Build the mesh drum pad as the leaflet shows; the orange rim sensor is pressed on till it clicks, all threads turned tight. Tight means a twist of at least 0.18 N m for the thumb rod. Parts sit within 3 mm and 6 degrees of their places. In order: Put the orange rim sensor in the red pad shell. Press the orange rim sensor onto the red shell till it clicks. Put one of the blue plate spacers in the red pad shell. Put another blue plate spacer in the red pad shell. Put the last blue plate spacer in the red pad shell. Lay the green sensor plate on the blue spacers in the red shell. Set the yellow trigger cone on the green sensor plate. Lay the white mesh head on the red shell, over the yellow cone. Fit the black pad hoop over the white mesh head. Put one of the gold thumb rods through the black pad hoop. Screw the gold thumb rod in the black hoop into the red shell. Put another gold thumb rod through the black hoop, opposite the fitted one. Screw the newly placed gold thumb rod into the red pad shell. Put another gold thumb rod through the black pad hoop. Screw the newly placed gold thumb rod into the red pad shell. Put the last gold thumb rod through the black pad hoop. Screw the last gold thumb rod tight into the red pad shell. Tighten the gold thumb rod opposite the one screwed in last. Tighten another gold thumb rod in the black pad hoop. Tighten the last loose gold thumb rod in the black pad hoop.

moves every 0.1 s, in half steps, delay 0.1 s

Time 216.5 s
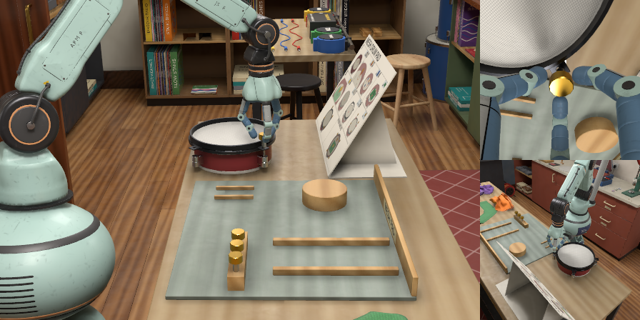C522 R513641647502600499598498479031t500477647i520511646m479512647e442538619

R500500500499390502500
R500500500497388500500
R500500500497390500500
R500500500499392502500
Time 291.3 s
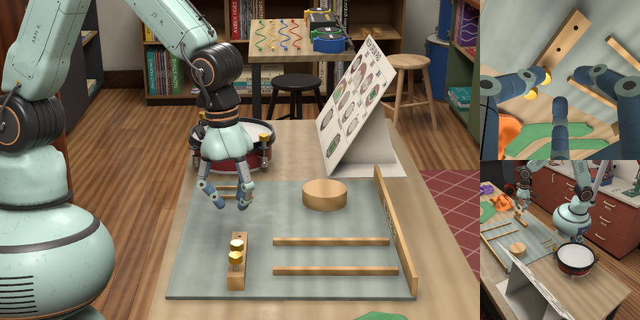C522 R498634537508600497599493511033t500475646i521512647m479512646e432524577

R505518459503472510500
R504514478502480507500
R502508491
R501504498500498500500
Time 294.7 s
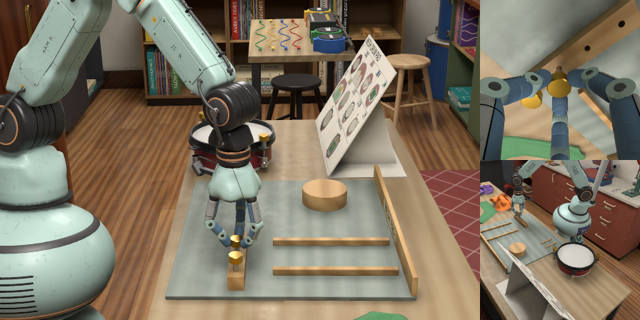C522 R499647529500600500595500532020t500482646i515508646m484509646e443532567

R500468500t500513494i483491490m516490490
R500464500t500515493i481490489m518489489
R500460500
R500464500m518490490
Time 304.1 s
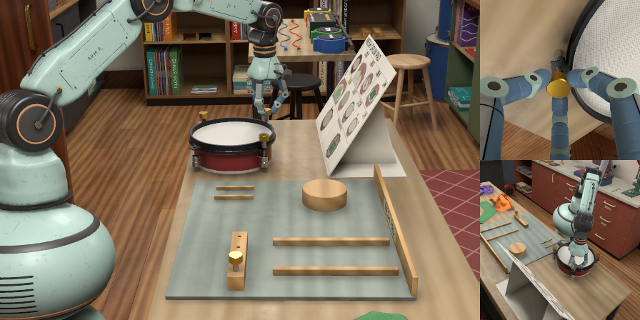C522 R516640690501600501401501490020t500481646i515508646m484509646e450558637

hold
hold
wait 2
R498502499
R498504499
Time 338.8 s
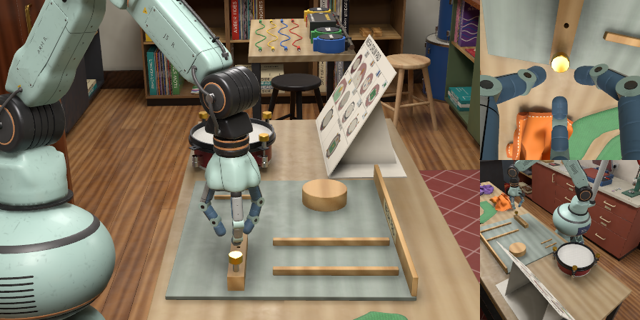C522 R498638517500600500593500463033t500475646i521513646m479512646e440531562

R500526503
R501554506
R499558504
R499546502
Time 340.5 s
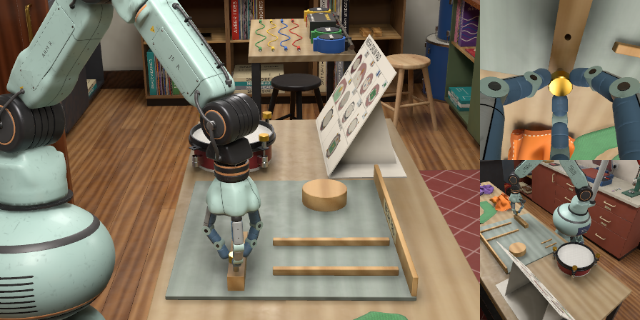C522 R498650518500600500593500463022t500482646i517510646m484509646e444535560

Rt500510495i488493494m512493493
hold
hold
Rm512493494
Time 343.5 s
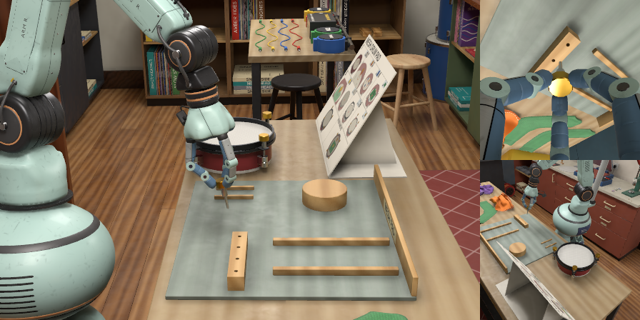C522 R491628552518598492597484516019t500483646i516509646m484509646e417519587

R480492602499466494500
R481492600498466496500
R481492600500468497500
R481494600500468500500
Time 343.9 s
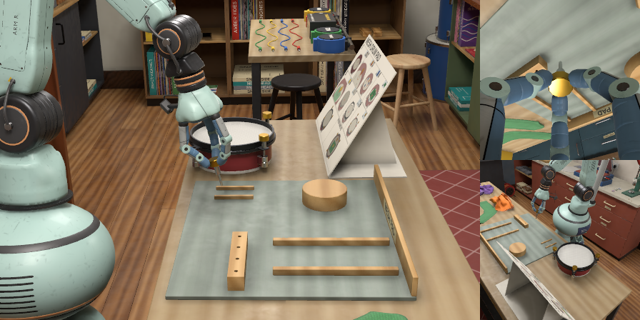C522 R486626574524597495589480540019t500483646i516509646m484509646e405517596

R482496599502468501500
R483496601500466503500
R483496601501466506500
R484498600502466507500
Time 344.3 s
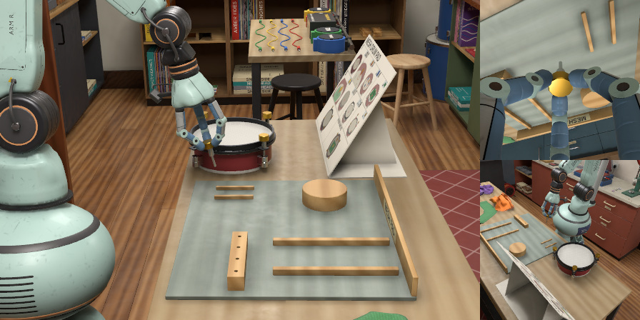C522 R482625596523597500577482561019t500483646i516509646m484509646e396516598

R484498600501466508500
R483498604500466510500
R483500601500466510500
R484502600497466510500
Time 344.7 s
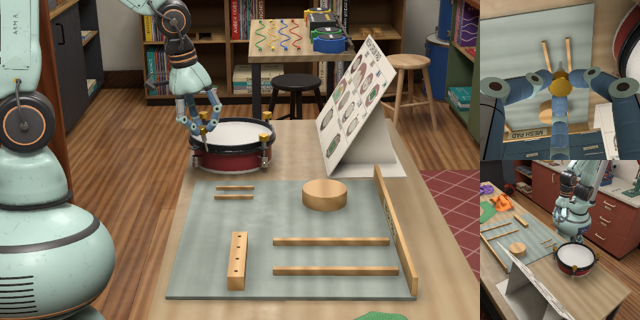C522 R477625617517598504561486578019t500483646i516509645m484509646e396516599

R485504595496466512500
R486508589496466512500
R487510585496466512500
R488514578495466511500
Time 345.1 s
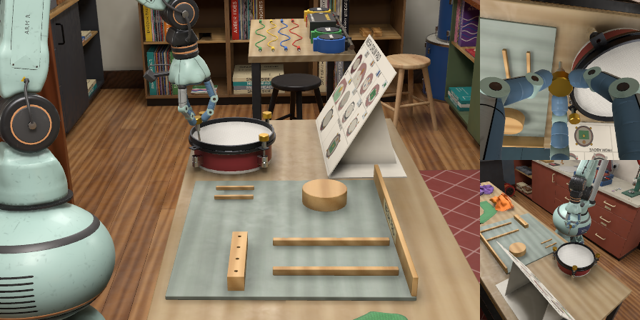C522 R473626637508600503539494592019t500483646i516509645m484509646e401518603

R489518566496468509500
R494518542497474508500
R497516525498480506500
R499510512
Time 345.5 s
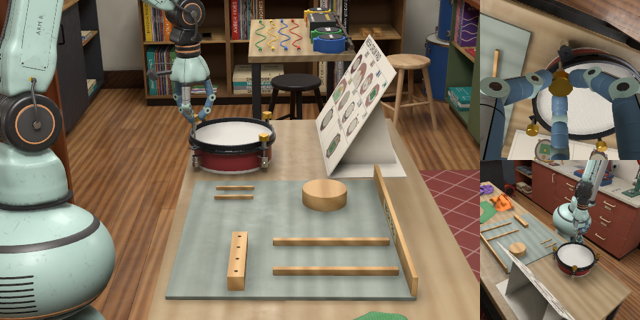C522 R471630649501600500519500598019t500483646i516509645m484509646e408520609

Ri484490491
hold
hold
R500508500500498500500
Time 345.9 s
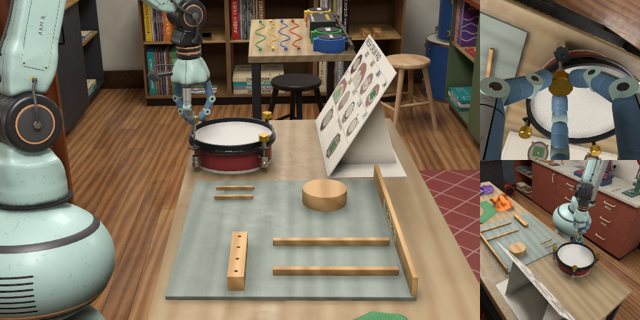C522 R471630650501600500516499599019t500483646i516509646m484509646e410521610

R499516502
R498522503
R498522503
R499518502
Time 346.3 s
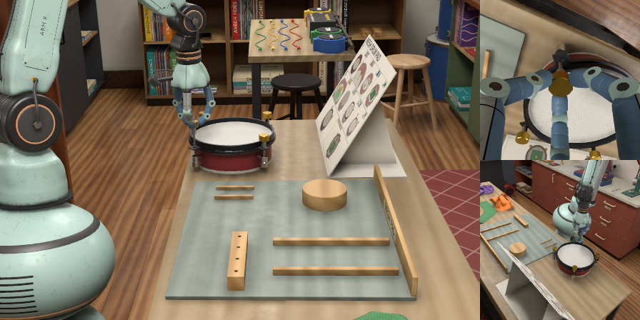C522 R470634650501600500516500599019t500483646i516509646m485509646e411521612

R500514500
R501514498
R501514498
R501514498
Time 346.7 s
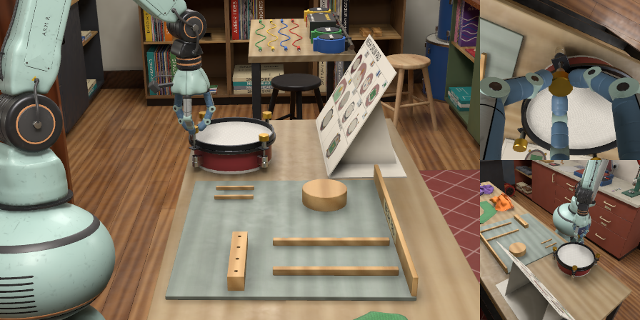C522 R471638650501600500516500599019t500483646i516509646m485509646e413522613

R498514499
R500512500
R500508500
hold
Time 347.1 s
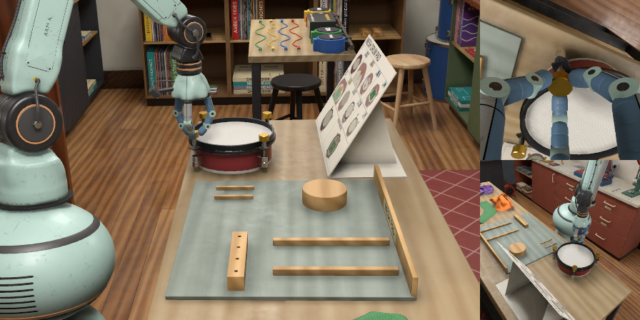C522 R471640650501600500515499599019t500483646i516509646m485509646e414523614

hold
R500500500498498499500
hold
R500500500500500500500
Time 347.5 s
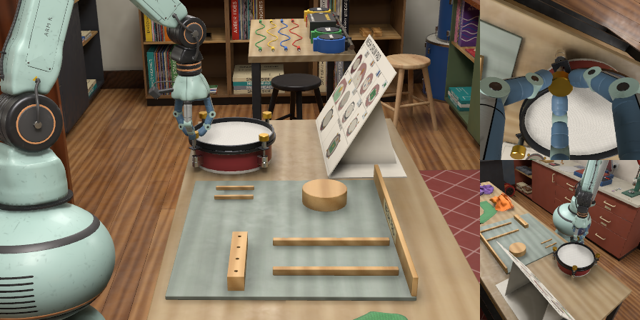C522 R471641650501600500515500599019t500483646i516509646m485509646e414523614

hold
hold
R501500498
R500502497
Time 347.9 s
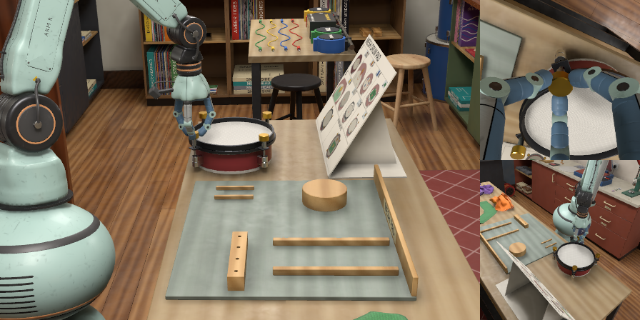C522 R471641650501600500515500599019t500483646i516509646m485509646e414523614

R498504499
R500504500
R500498500
Rt500512494i484489491m518488489
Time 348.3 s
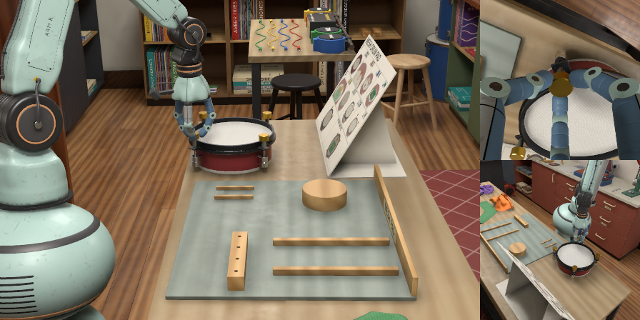C522 R471641650501600500515500599019t500483646i516510646m484509646e415523614

hold
hold
hold
hold
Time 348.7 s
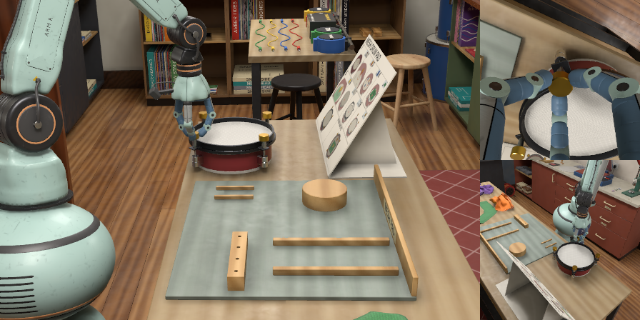C522 R471641650501600500515500599019t500483646i516510646m484508646e414523614

R500500497500542500500i485490491m517490490
R500500497502584501500t500512495i486490492m516490491
R498500499503600500500
R500500500502600501500t500511495i487491493m515491492
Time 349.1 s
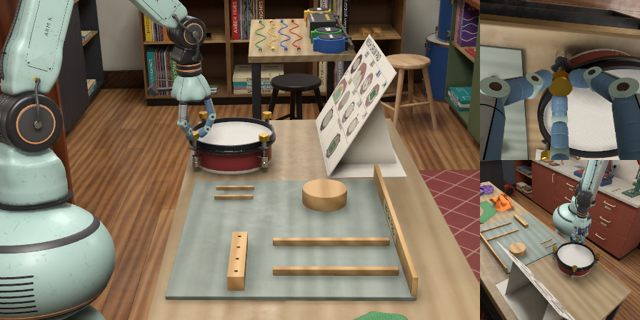C522 R471641650501600500552499585019t500483646i516509646m484508646e414523614

R500500500502600501500
R501500498502602501500m514491492
R498498499502602501500i487492493
R500498500502600501500
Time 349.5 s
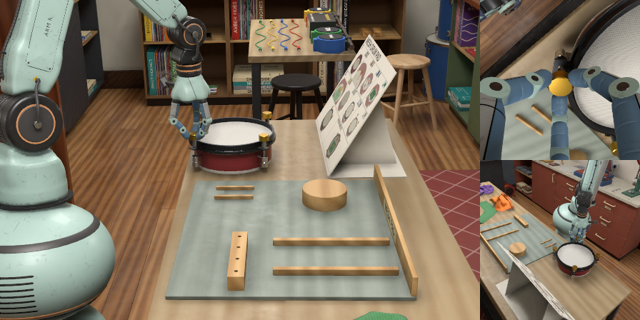C522 R471641650501600500596499527020t500482646i516509646m484508646e414523614

R500500500500602500500
R501500498500600500500
R501500498503602500500
R501500498503602500500
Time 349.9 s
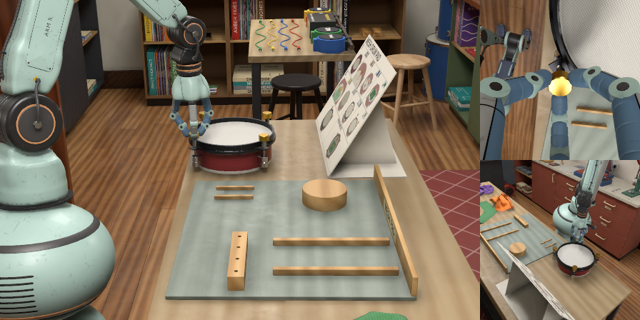C522 R471641650501600500588499453020t500482646i516509646m484508646e414523614

R500500497502600501500
R500500500502598501500
R501500498500600500500
R500500497500600500500
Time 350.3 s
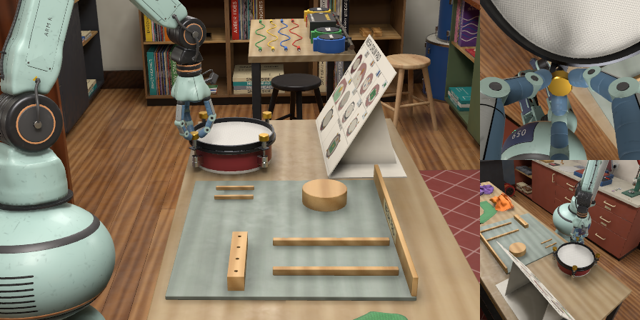C522 R471641650501600501532500405020t500482646i516509646m484508646e414523614

R500500497502598501500
R500500497502602501500t500511495i488493494m514493493
R501500498500602500500
R498498499500594500500
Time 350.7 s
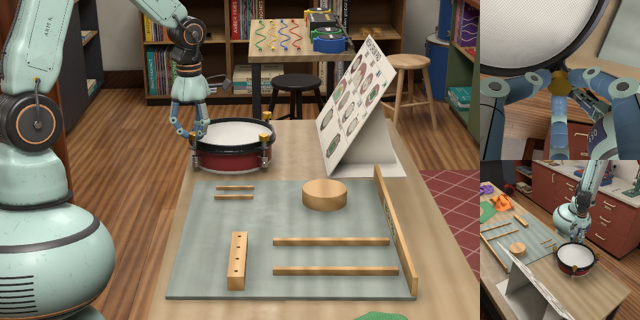C522 R471641650501600501459501409020t500482646i516509646m484508646e414523614

R498500499500560500500
R500500497
R500500497500502500500
hold
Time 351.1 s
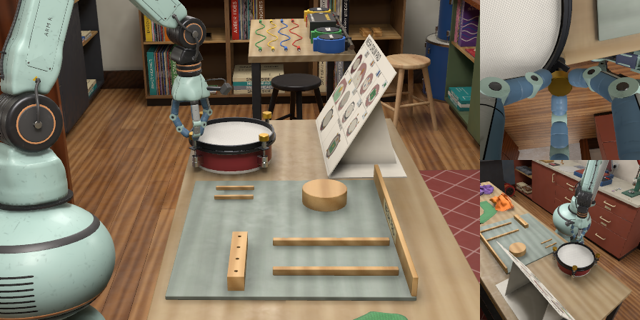C522 R471641650501600500429501429020t500482646i516509646m484508646e414523614

Rt500509496i491494495m510494494
R501500498500496500500t500503499i497498499m504498499
R501500498500486500500t500499500i501501500m499501500
R498500499497450500500t500497500i503502500m497502500
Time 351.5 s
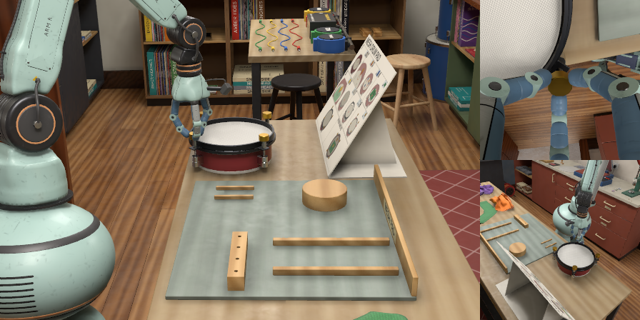C522 R471641650501600501431502428021t500481647i516509646m483508646e414523614

R500498497497410500500t500497499i504502500
R501500498498392499500m498502500
R500500500498388499500
R499500502498390499500
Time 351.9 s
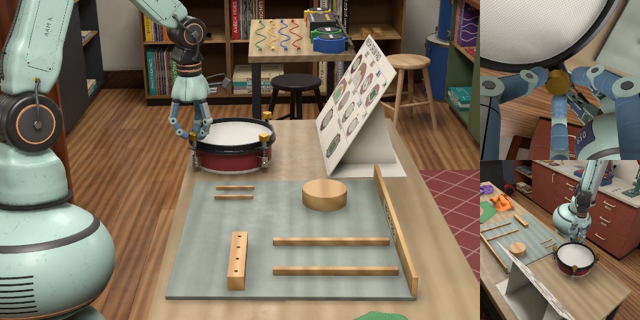C522 R471641650501600500489500401028t500477646i520511646m481510646e414523614

R500500500498390499500
R500500500498390499500m499501500
R500500500498390499500t500499500i500501500
R500500500497390500500m499501500
